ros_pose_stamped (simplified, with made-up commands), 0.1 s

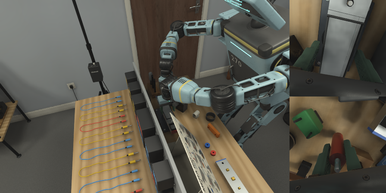R 473 -233 74, 0 0 -100, 76 65 0, 24. L 536 -20 85, 0 -1 -100, 100 -2 0, 67. Base. Camera 790 719 937, -12 -73 -68, -96 25 -9
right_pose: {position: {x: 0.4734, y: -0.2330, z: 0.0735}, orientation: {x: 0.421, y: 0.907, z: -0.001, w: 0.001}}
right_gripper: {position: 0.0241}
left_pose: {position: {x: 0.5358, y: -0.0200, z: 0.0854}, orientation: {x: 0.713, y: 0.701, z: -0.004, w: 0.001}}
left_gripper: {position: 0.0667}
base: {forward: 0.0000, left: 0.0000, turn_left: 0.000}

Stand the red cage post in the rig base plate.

right_pose: {position: {x: 0.4747, y: -0.2199, z: 0.1084}, orientation: {x: 0.452, y: 0.892, z: -0.001, w: 0.001}}
right_gripper: {position: 0.0000}
left_pose: {position: {x: 0.5244, y: 0.0090, z: 0.1175}, orientation: {x: 0.712, y: 0.702, z: -0.004, w: 0.001}}
base: {forward: 0.0001, left: 0.0000, turn_left: 0.000}
